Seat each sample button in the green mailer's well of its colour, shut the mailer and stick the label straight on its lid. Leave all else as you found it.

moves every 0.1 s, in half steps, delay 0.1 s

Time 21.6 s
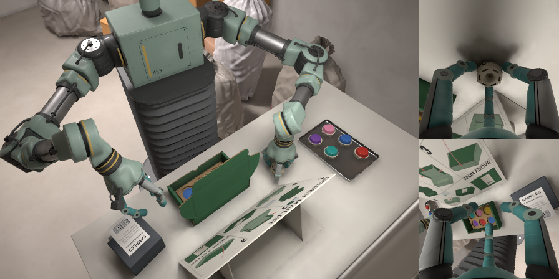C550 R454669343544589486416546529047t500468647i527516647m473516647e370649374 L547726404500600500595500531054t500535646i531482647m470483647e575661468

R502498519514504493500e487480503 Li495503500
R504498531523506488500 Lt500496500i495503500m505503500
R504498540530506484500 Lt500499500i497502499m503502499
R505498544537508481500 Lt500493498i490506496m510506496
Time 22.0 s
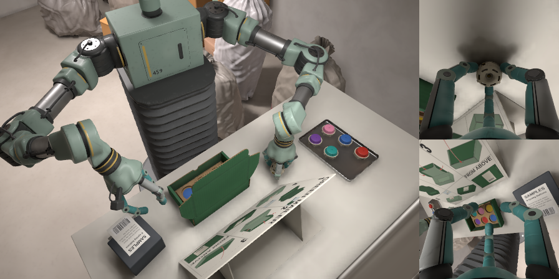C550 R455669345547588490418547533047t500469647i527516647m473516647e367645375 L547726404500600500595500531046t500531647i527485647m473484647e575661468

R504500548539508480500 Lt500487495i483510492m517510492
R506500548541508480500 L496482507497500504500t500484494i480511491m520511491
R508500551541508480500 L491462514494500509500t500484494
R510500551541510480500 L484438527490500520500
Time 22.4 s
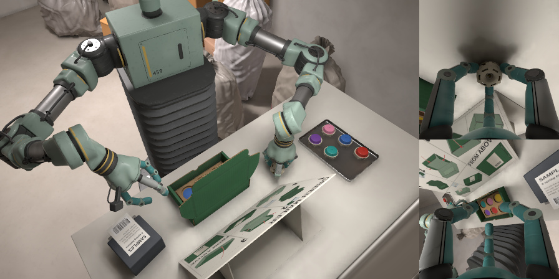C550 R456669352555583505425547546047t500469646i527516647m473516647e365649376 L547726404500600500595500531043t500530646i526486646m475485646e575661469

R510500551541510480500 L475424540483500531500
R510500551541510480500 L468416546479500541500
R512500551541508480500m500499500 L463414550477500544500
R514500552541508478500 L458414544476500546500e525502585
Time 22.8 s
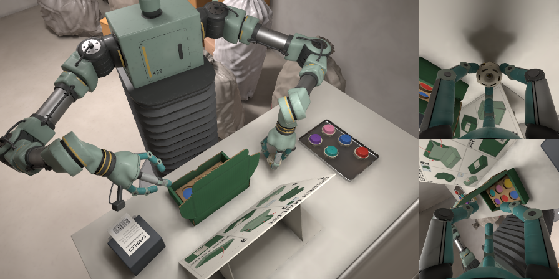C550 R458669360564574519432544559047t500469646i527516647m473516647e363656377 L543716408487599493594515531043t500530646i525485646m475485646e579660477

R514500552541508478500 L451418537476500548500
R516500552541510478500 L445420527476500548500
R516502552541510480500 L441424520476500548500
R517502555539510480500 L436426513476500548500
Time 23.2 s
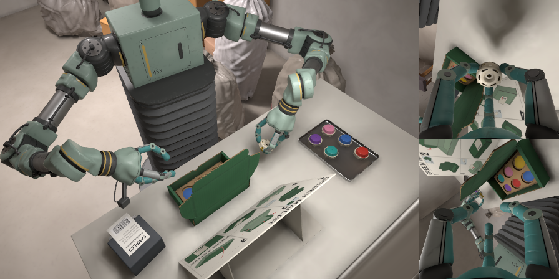C550 R460669368573561531440537571047t500469646i527516647m473515647e361663380 L536703414463591480587541527043t500530646i525485646m475485646e583661490

R519502555539508480500 L433428508476502548500
R521502555539508480500 L431430506476500548500
R525502556541508480500 L429432506476500548500
R527502557541510480500 L432434504476500546500
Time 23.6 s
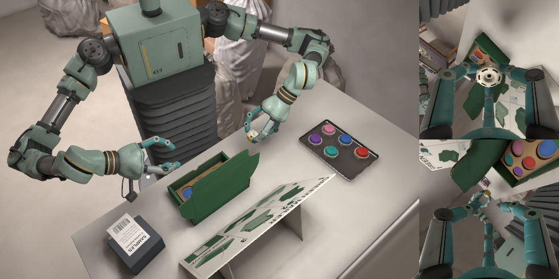C550 R463669376581546538447527580047t500469646i527516647m473515647e359672383 L525692415442576470574564520043t500530646i525485646m475485646e583665497

R529502557541510480500 L430436502476500546500
R531502558541510478500 L433438498476500548500
R533502558541508478500 L432444494476500548500
R534502560541508478500 L433448488476500548500
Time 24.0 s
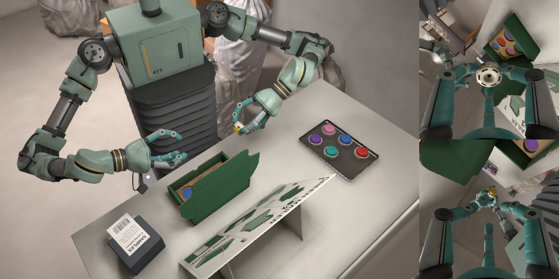C550 R468669385587528542454514587047t500469646i527516647m473515647e359682388 L514682415426555461556582511043t500530646i525485646m475485646e582671500

R537502559541510480500e524580542 L434454482476500548500
R537502559541510480500 L437460477476500548500
R535502558539510480500 L438464473476500546500
R530502551534508483500 L448472475479500541500
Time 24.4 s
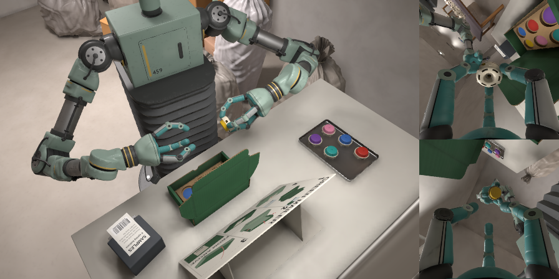C550 R474670394591509541459499591047t500469646i527516647m473515647e362694394 L504674412415530456533594500043t500530646i525485646m475485646e578681499

R524500542528506485500 L459478479483500531500
R516500530519504490500 L472486486489500522500
R510498519511502494500 L483490492493500513500
R506498511 L491494496496500507500i482512492m518512492
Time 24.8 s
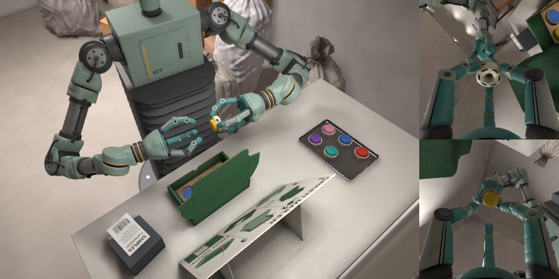C550 R478670400592495538461487591047t500469646i527516647m473515647e365703400 L496670408411509455515598490043t500530646i525485646m475485646e572692496

R503498507502500498500
hold
L498496502
hold
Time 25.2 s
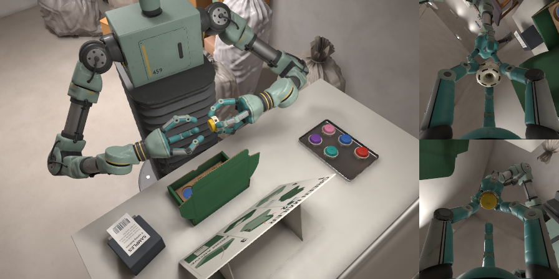C550 R479670401592492538462485591047t500469646i527516647m473515647e365704401 L495669408411505455512599489043t500530646i526486646m475486646e570694495

hold
hold
R513498507
R529498510500502500500
R542498513
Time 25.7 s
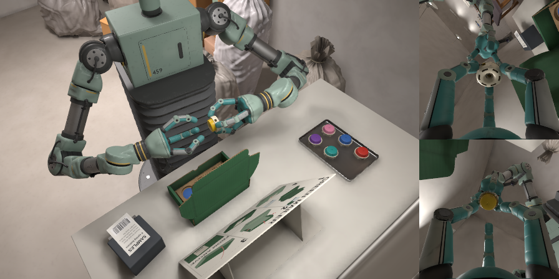C550 R480670402592492538462485591047t500469646i527516647m473515647e366704401 L495669408411505455512599489043t500530646i526486646m475486646e570693495

R548496516 L500498502
R544496515
R534494513
R520496510
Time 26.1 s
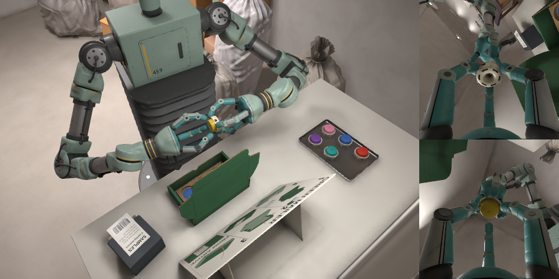C550 R487670404593492537462485591047t500469646i527516647m473515647e371705399 L495669407411505454512599489043t500530646i526486646m475486646e570693495

hold
hold
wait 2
Rt500505500i496497500m505498500
hold
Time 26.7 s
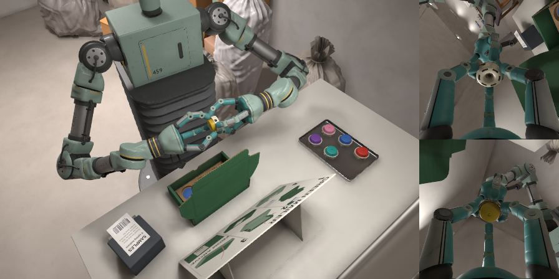C550 R489669404593492537462485591047t500469646i527516647m473515647e374706398 L495669408411505455512599489043t500530646i526486646m475486646e570693495

Rt500505500i496497500
Rt500505500i495498500m504498500
Rt500505500i498499500m504497500
Rt500499500i500500499m504497500
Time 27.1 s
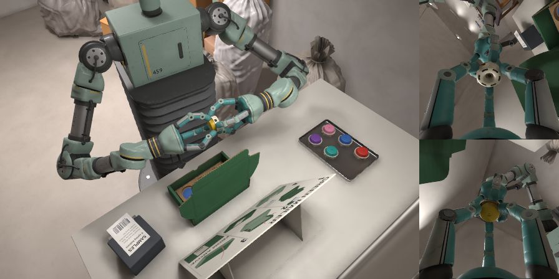C550 R489669404593492537462485591036t500475647i524514647m478513647e374706398 L495669408411505455511599489043t500530646i526486646m475486646e570693495

Rt500503499i495497498m504498499
Rt500509496i487493495m510494495
Rt500513495i484491493m513493493
hold
Rt500511496
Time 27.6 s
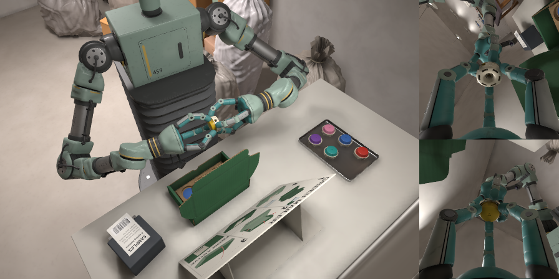C550 R489670404593492537462485591034t500477646i524514647m480512646e374705398 L495669408411505455512599489043t500530646i526486646m475486646e570693495

Ri484490493
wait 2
Lt500492498i491506497m509506497
Lt500501500i499500500m501500500
Lt500502500i501499500m499499500
Lt500503500i502499500m498499500
Li502499500m498499500
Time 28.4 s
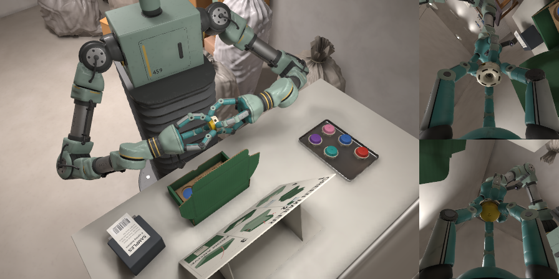C550 R489670404593493537462485591034t500477646i524514647m480512646e374705398 L495669408411505455512599489046t500532646i527485647m473485647e570693495

hold
Li502499500m498499500
hold
hold
Lt500501500
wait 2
L522496513
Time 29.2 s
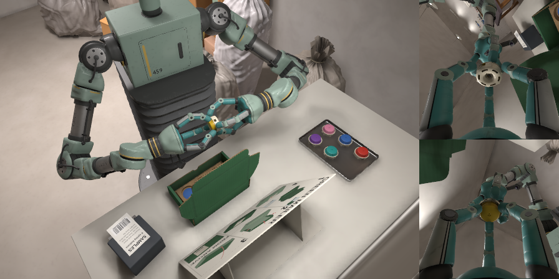C550 R489669404593492537462485591033t500477646i524513647m480512646e374706399 L495669408411505455511599489053t500534646i530483647m470483647e570693495

R496498501 L546496526500500498500
R481500492500502502500 L575498540502498490500
R463502480498502508500 L594500550506498481500
R457508473496506520500 L599506553508498469500
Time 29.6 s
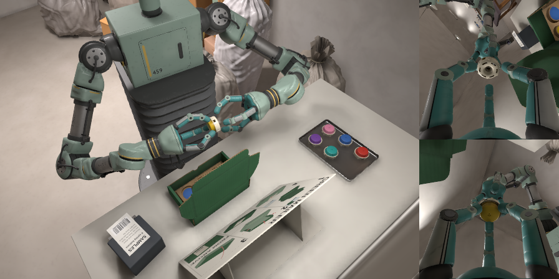C550 R488670404593493537463485592033t500477646i524513647m480512646e373705399 L503669411411508454514598490053t500534646i530483647m470483647e572692499

R459512469493510531500i484489492m512494495 L598510551512498462500
R467516471491512541500 L597514547513498456500
R475518472493514545500 L597518545514498454500
R479516473492514547500 L599522543516498452500
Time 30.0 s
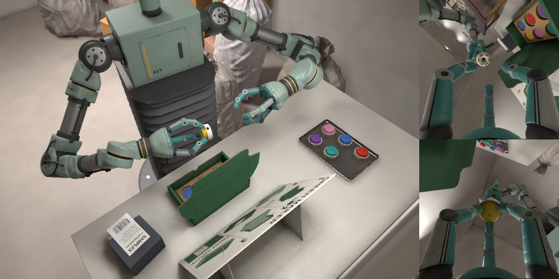C550 R482672399594509532470483594034t500477646i524513647m480512646e365698395 L518672418416527454533594496053t500534646i530483647m470483647e579680510

R481516474492516547500 L601524544516498452500
R483516474490516547500 L603528544516498452500
R483518476490516547500 L606530542516498452500
R483518474490516547500 L606532542516498452500
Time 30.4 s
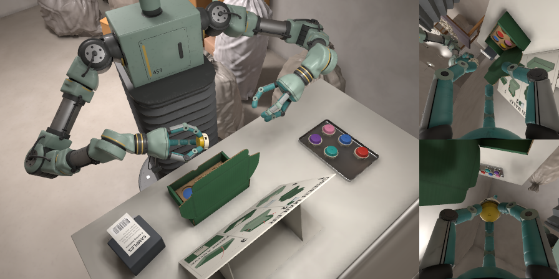C550 R480676395591533524482481596034t500477646i524513647m480512646e362685388 L534677425426551456555583503053t500534646i530483647m470483647e583667517

R485520474492516547500 L606534540516498450500
R487520473492516547500 L606538540516498450500
R489522473492516547500 L606540538516498450500
R489524473490516547500t501511496i483490492m511494496 L606542538516498452500
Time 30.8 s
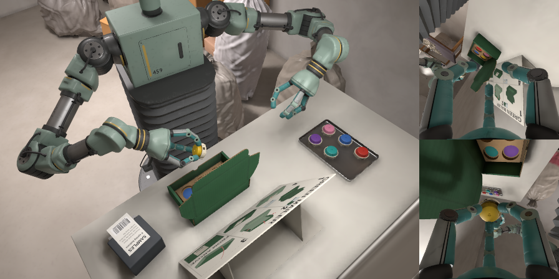C550 R477680390582556515494482598033t500477646i524513647m480512646e364676382 L551683431442572461575566510053t500534646i530483647m470483647e585659522

R491528474490516547500 L606544538516500452500
R494530472490514547500 L605546536516500452500
R497532473492514547500t501510496i485492493m511492495 L603548536518500453500
R500534471492514547500 L603552534518500453500
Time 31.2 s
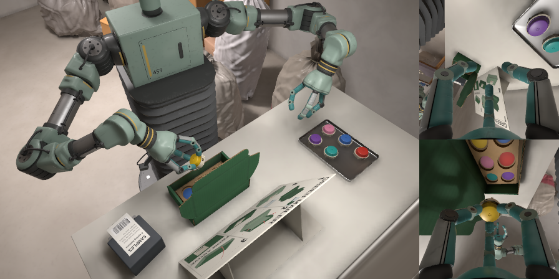C550 R476686385566575506506487599032t500477646i522512646m480513646e371667377 L569691437462587467588544515053t500534646i530483647m470483647e585655525

R502536472492516547500 L600552531518500451500
R504540470490516549500 L598556531518500451500
R506542471490516549500 L594556528518500451500
R510546469490516547500 L588558527520500453500
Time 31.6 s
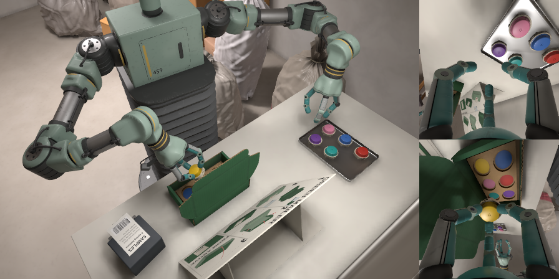C550 R476692381545589498517493598032t500477646i521512646m479512646e381660372 L585700441485596476596519518053t500534646i530483647m470483647e585653525

R512548470490516547500 L581558523520500455500
R514550470490514547500 L568552518516500461500
R514550470491514545500 L554542515513500468500
R512542474492512539500i487492494m513493494 L532526511509500477500
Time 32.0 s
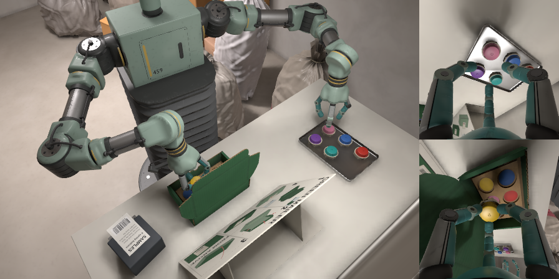C550 R478700376521597491525503597032t500477646i521512646m479512646e395653370 L599709445507599485598495519053t500534646i530483647m470483647e585654524

R508532479493510531500 L517512508
R503520486496506522500
R500512492498504512500
R498506498499502506500
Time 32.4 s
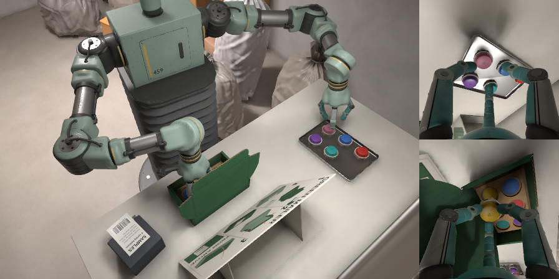C550 R479706372504599488529511595032t500477646i521512646m479512646e406650370 L602712446515598488598488518053t500534646i530483647m470483647e585655523

hold
hold
hold
hold
hold
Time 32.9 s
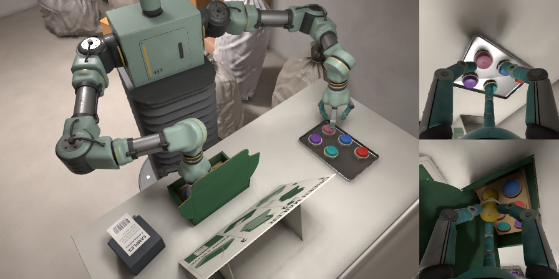C550 R479707372502599487529512595032t500477646i521512646m479512646e408649370 L602712446515598488597487518053t500534646i530483647m470483647e585655523

L496498499
hold
hold
L496496501
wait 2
Ri488492495m513492494
hold
R496510497
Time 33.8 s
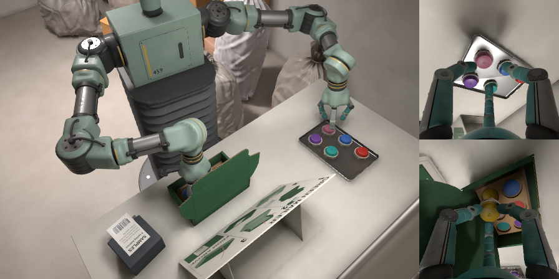C550 R479707372502599487529512595032t500477646i521512646m479512646e408649370 L602712446515598488597487518053t500534646i530483647m470483647e585655523

R497532495
R496554491
R496566489
R496564491498500500500
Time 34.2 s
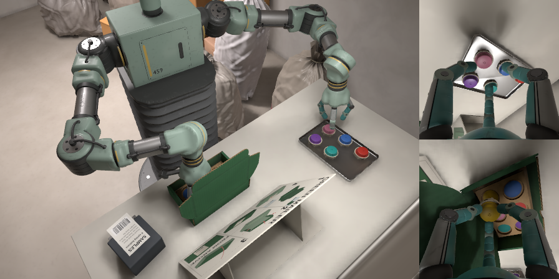C550 R479710371502599488529511595032t500477646i521512646m479512646e408652370 L602712446515598488597487518053t500534646i530483647m470483647e585655523

R495552495
R496540499
R498532500
R498524500
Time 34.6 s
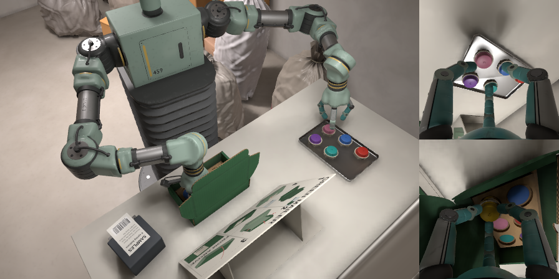C550 R479720370502599487529512595032t500477646i521512646m479512646e407658371 L602712446515598488597487518053t500534646i530483647m470483647e585655523

R498516502
hold
Rt501511495i487492495m514491493
Rt501513494i485492494m516490492
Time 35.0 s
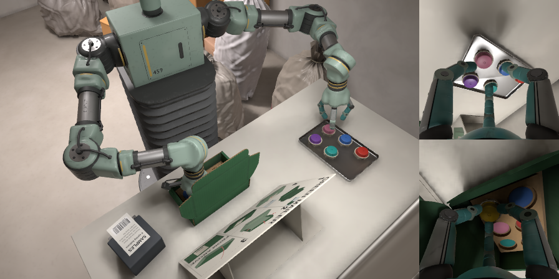C550 R479723370502599487529512595032t500477646i521512646m479512646e407660371 L602712446515598488597487518053t500534646i530483647m470483647e585655523

Rt500515493i484491493m518490491
Rt500516493i483490492m519489490
Rt500508497i491495497m510494496 L498506502502500502500t500495500i496502500m504502500
Rt500499500i500500501m500499500 L497522504503500507500
R497492504t500498500i501501500m499501500 L497540505505500513500t500499500i498501499m502501499
